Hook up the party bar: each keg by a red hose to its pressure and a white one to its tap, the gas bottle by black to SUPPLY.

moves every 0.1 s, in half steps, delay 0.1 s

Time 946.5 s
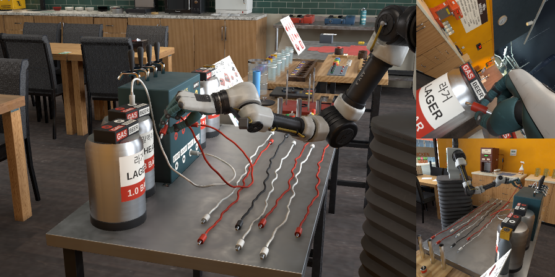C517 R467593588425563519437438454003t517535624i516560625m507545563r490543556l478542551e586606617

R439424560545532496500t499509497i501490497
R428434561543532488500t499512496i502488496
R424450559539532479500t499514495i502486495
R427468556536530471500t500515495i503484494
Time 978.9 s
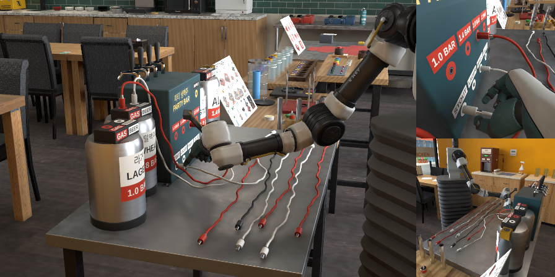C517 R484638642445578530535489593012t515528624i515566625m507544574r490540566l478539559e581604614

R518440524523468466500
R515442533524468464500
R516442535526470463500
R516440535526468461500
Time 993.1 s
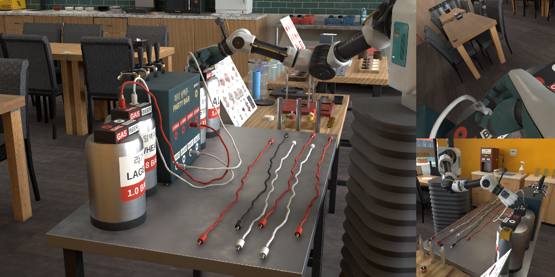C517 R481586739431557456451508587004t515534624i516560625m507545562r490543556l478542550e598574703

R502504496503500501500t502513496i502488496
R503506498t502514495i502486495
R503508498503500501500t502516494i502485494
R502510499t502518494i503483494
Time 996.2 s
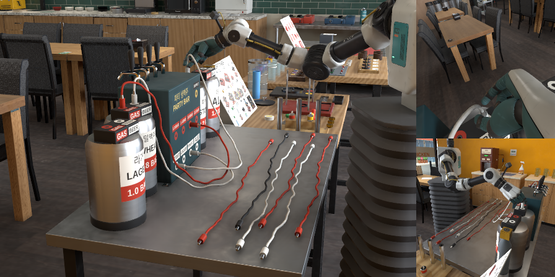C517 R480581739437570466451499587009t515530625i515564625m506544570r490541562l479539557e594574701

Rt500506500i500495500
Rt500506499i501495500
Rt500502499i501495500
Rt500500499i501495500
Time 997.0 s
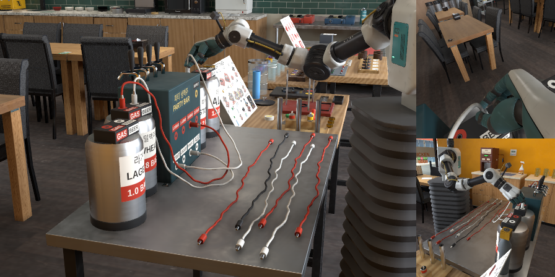C517 R480581739437570466451499587000t515536624i516555626m506544574r490540566l478539559e594574701

Ri501492497m500500497r500500497
R502496499m500500497r500500497l501501498
R500498500m500500497l501501498
Rt501510497i502491497m500500497r500500497l500500498
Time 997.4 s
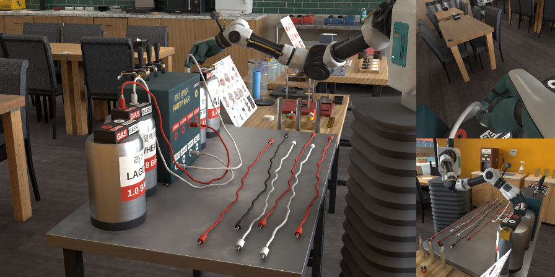C517 R480581739437570466451499587000t515538624i516556625m506544570r490540561l479540556e593574701

R502500499i502490497m500500497r500500497l500500498
R502508499m500500497l500500498
R502516499t501511496m500500497r500501498l500501498
R503524498t500513496i501488496m500500497r500501498l500501498
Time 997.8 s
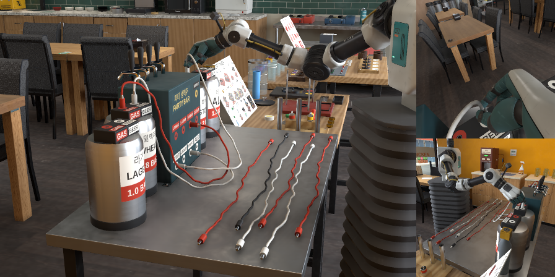C517 R480581739437569466451498587000t516538624i517556626m506544566r490540558l479540553e593574701

R502530499t500514495i501486494
R502536499t500515495i502484494m500501498r499501499l500501499
R499540498t500517494i503483493
R499534498r500501499
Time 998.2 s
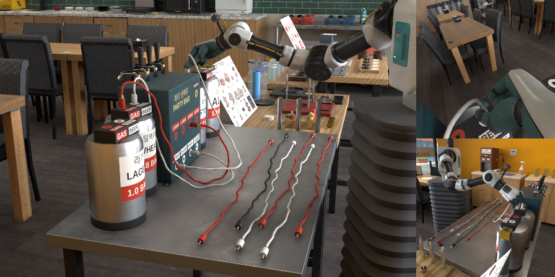C517 R480584739436569466451497587000t518538624i516556625m506545563r490541557l478542551e594575700

Rr500502499
hold
hold
hold
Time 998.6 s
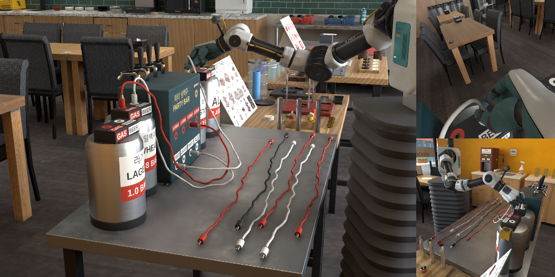C517 R480584739435568466451497587000t519538624i516555625m506545563r490543556l478542551e594575700

hold
hold
R501522497
R501512497
R501504497
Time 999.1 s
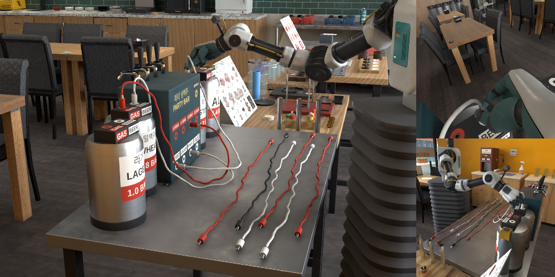C517 R480584739436569466451497587000t518538624i516555625m506545563r490543556l478542551e594575700

R502496496
R502496496t498512496i502490496m500500502r500499502l500499501
Rt498501499i500500499m500499504r500499504l501499502
Rt497493500i499508500m500497508r500496507l501498507
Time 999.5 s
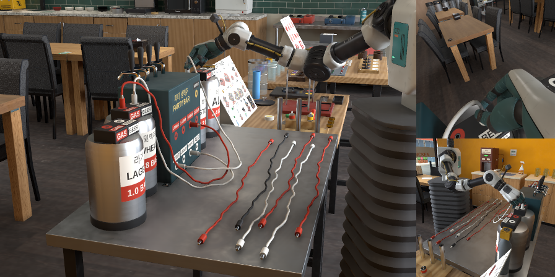C517 R480583739437570466451499587000t517537625i516556625m507545565r490542558l478541552e594575701

Rt498492500i499508500m500499508r500498508l500498505
R503496498t498492500i499508500m500500506l500499503
Rt499496500i499504500m500501503l500500502
Rt500499500i500501500m500500502
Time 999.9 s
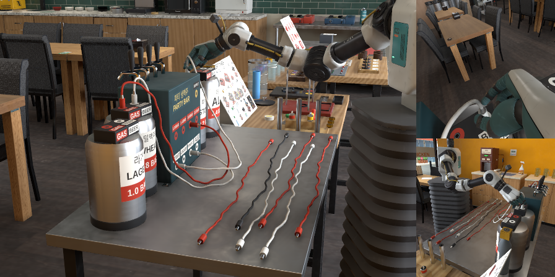C517 R480584739437570466451499587010t515529624i515565625m507544573r490540565l478539557e594575701

R506494498t500499500i500501500r500500501
R523486509l501500501
R538474518503500501500
R549462515511502495500
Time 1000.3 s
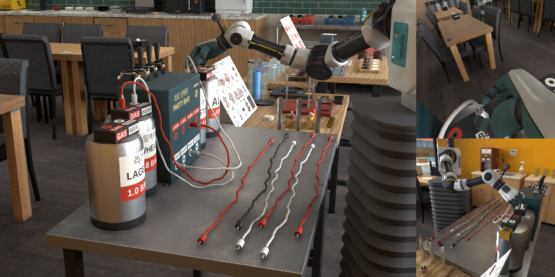C517 R484581741437570466451498587011t515528624i515565625m507543574r490540566l479539559e599573705

R550454500520502487500
R547444459527498482500
R541444417533494480500
R542470390530492480500
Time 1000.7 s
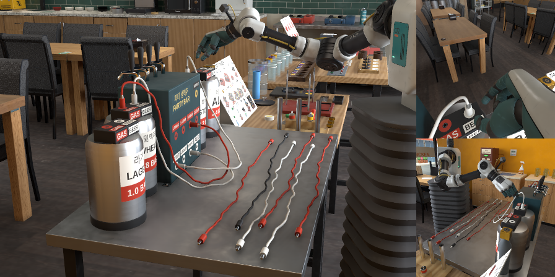C517 R494571734446582481450487586011t515528624i515565625m507543574r490540566l479539559e607568711

R542502380523490480500
R542534380514490481500
R537556386506490484500
R527566397498490489500
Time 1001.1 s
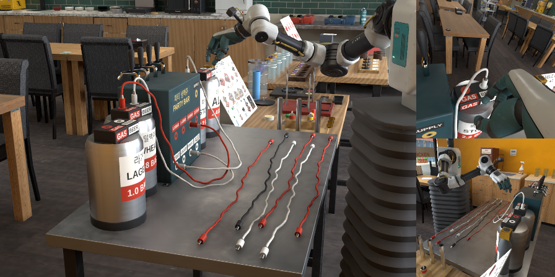C517 R503577710458590488443484580011t515528624i515565625m507543574r490540566l479539559e609578706

R519566410494490494500
R511552430493492497500
R505532453493494500500
R500514476
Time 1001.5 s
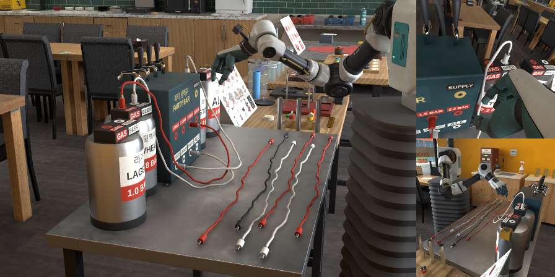C517 R506589695460590482438489578011t515528624i515565625m507543574r490540566l479539559e610590696

hold
R501498497
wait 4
R502496496
hold
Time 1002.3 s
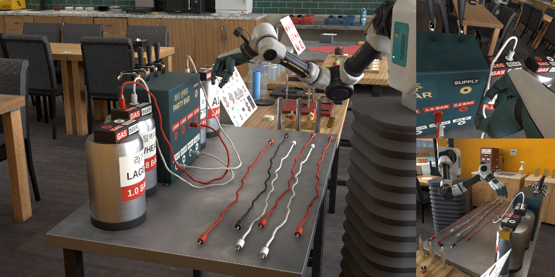C517 R506590694460590481438489577011t515528624i515565625m507543574r490540566l479539559e610591695

hold
hold
B499503504
B495510516
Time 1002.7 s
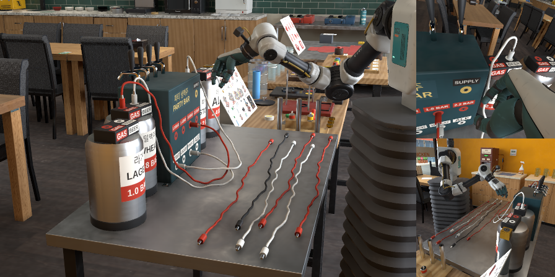C517 R506590694461590480437489577011t515528624i515565625m507543574r490540566l479539559e610591695

B488519532
B482529548
B478536559
B476540565
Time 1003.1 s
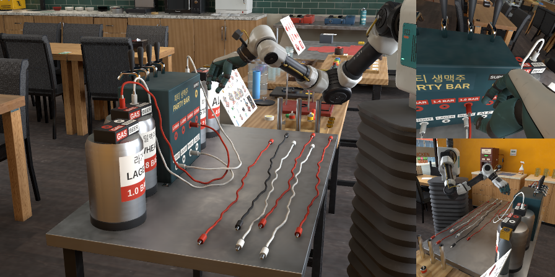C517 R502590664463590475428489568011t515528624i515565625m507543574r490540566l479539559e605591679

B475541567
B477538563
B480533555
B484526545
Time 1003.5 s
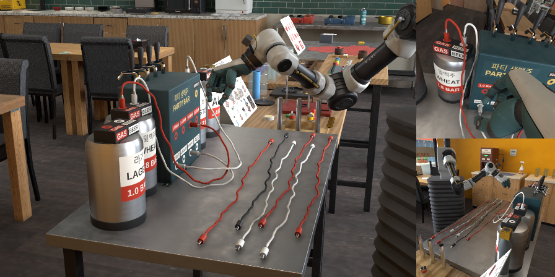C517 R504590621469590469416489553011t515528624i515565625m507543574r490540566l479539559e601591656

B490517529
B496507512
hold
hold
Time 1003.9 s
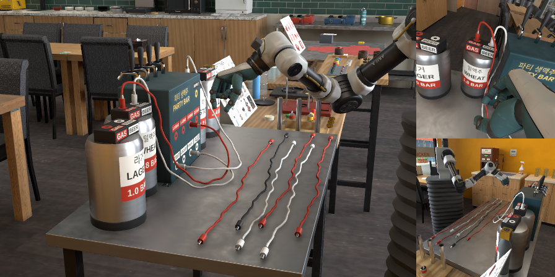C517 R505590610470590468413489549011t515528624i515565625m507543574r490540566l479539559e601591650

hold
R504494492
hold
hold
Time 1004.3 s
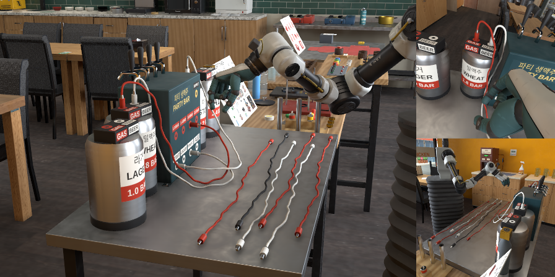C517 R505590610470590467413489549011t515528624i515565625m507543574r490540566l479539559e601591649

hold
hold
R497514481496496501500
R492532460490494499500
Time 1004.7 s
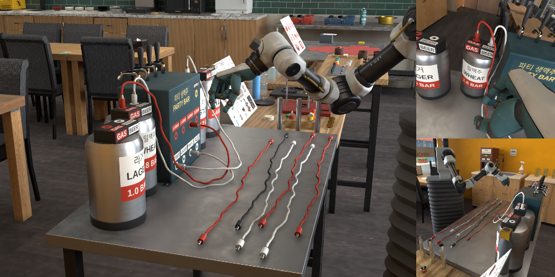C517 R505591608471589466413490548011t515528624i515565625m507543574r490540566l479539559e601592648

R485556435486492500500
R483574417483488500500
R481582407481488501500
R481586404483488500500
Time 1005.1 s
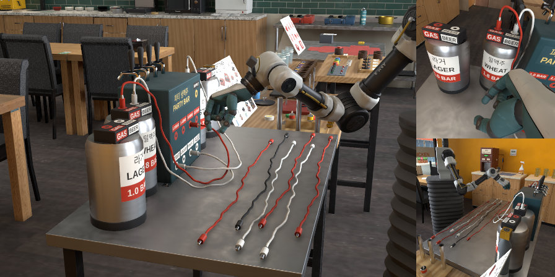C517 R501606592475585453409496542011t515528624i515565625m507543574r490540566l479539559e604604629

R484586405486490500500
R487586405488490501500
R489588404491492501500
R491588407494492502500
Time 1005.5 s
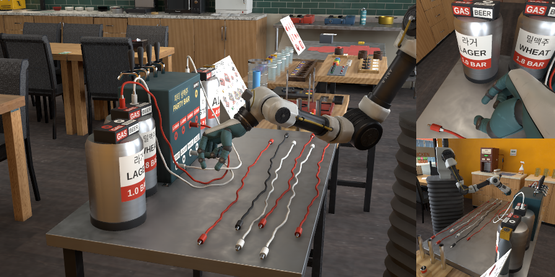C517 R498626571479580444406500535011t515528624i515565625m507543574r490540566l479539559e607609608

R493590418496492501500
R495588431498494501500
R498568458501496502500
R501546480503498501500
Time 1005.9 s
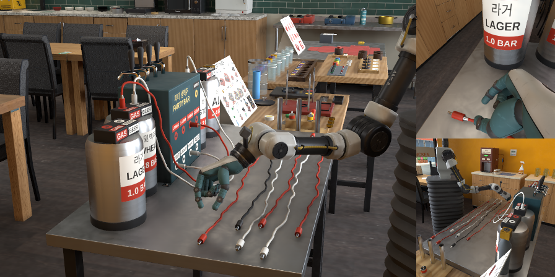C517 R496644556482579442405500530011t515528624i515565625m507543574r490540566l479539559e607608596

R501522494
hold
hold
hold
hold
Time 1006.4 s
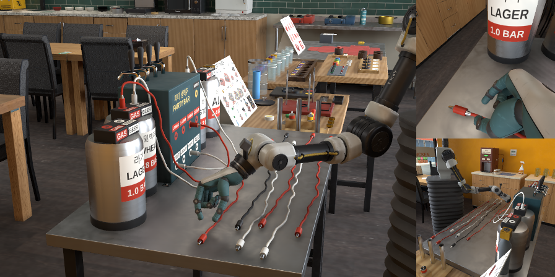C517 R496647555482580442405500530011t515528624i515565625m507543574r490540566l479539559e607608595

hold
R503496501
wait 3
R496500483
R492504467500502500500
R489512455
R489520455500504500500
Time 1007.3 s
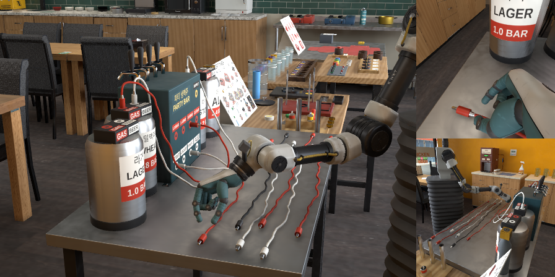C517 R495649551482580442405500531011t515528624i515565625m507543574r490540566l479539559e605606590

R494524466
R497520481
R500516493
R501512497
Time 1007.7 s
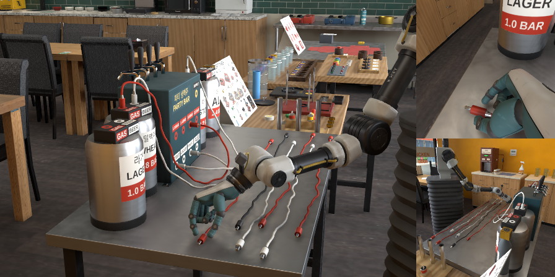C517 R493654545481580443405500532011t515528624i515565625m507543574r490540566l479539559e602603586

R502506499
hold
hold
Rt499505500i500497500
hold
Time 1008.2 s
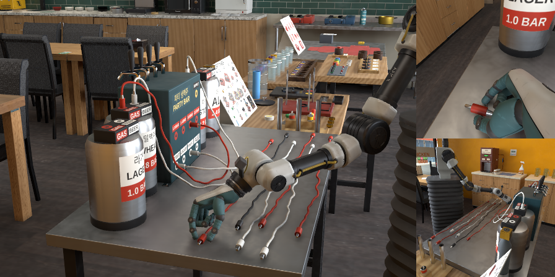C517 R493655544481580443405500532011t516528624i515565625m507543574r490540566l479539559e602603585

Rt499505500i500496500
Rt499505500i500496501
Rt499505500
Rt499500500i500497500
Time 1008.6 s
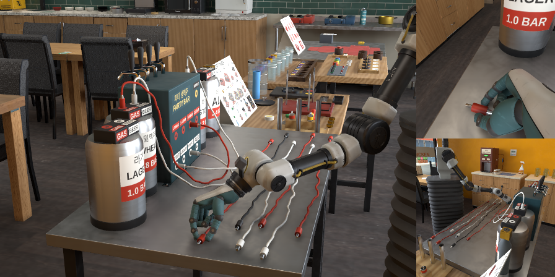C517 R493655544481580443405500532004t516533625i515561626m507543574r490540566l479539559e602603585

Rt500506498i501494498m500500499r500500499
Rt500513495i502488495m500500497r500500497l500500498
R504498499t501518494i503485494
R504492499m500500497r500500497l501500497
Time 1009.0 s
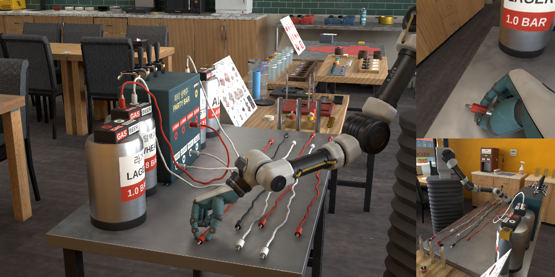C517 R493655544481580443405500532003t516534624i516559625m507543572r490540565l479539558e602603585

R503482501t500515495i502487495m500500497r500500497
R502468499t500509497i501492497m500500497r500500497l501500498
R502464499t500507498i500493498m500500497r500500497l500500498
R502474499i501493498m500500497r500500497l500500498
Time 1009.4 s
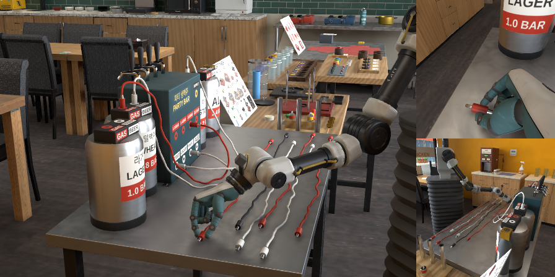C517 R493652544481580443405500532003t516534624i516560625m507544569r490540561l479540555e603604586

Rt501508498m500500497l500500498
Rm500500497r500501498l500501498
hold
R502492499
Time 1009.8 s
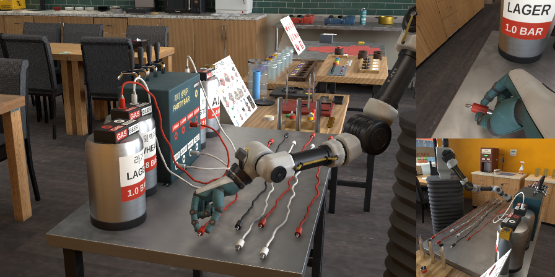C517 R493650544481580443405500532003t516534624i516560625m507544565r490540558l479540553e603604586

R501474502500502500500t501509497i501491497m500501498r499501499l500501499
R500450507500506500500
R497420517498512504500r500501499
R495398528496520505500r500501499
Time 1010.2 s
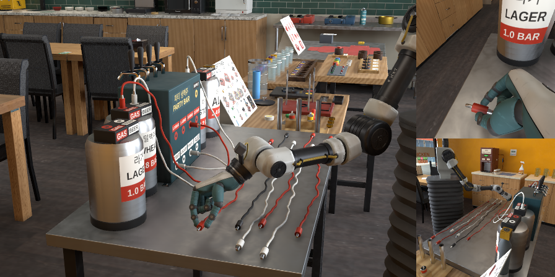C517 R492643546479580443406500535003t516534624i516560625m507545563r490541557l478541552e604604587

R496384537493524504500
R496380544492528506500t502511497i502490497r500501499
R497384550492528506500t502513496i502488496
R499386556492530506500t502515495i502486495
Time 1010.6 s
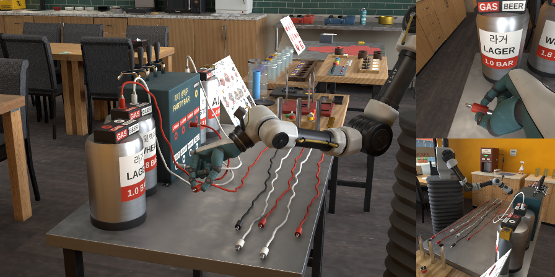C517 R490619554465575444415499552003t516534624i516560625m507545563r490542556l478541551e604605589

R501390562493532507500t502516494i502484494
R503394568491534508500t502518494i503482494
R505404579493536507500t502519493i503481493
R506414588493538504500
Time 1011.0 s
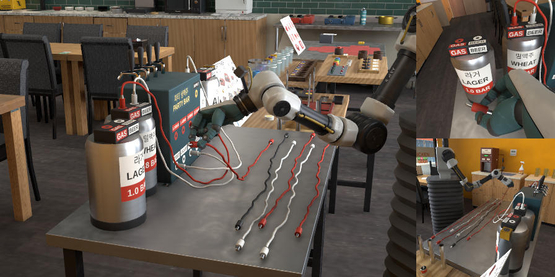C517 R490596569448570450430499571002t516535624i516560625m507545563r490542556l478541551e600604592

R507430599495540503500
R507446606498542504500
R508464613501544502500
R509478617502546499500
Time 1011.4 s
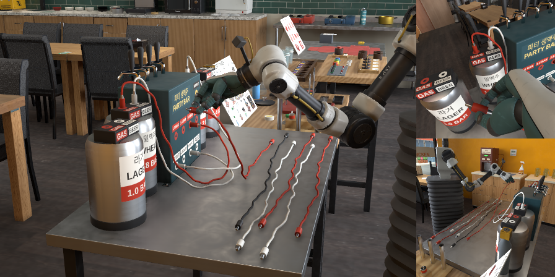C517 R490583592434566466454500589002t516535624i516560625m507545563r490542556l478541551e595601603

R509498617505546497500
R509516614506546494500
R510532611506546491500
R510546609505544487500
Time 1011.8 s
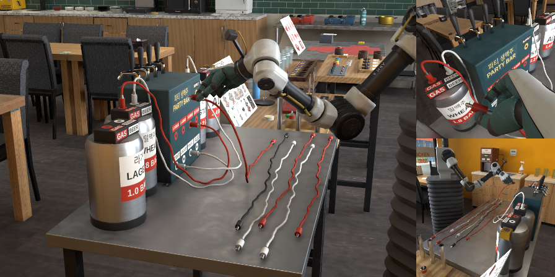C517 R491585618428569491486498599002t516535624i516560625m507545563r490542556l478541551e592599615

R509558600506540484500
R509568593507536481500
R508578584505532479500t502516495i503484494
R505584579503530479500t502518494i503482493
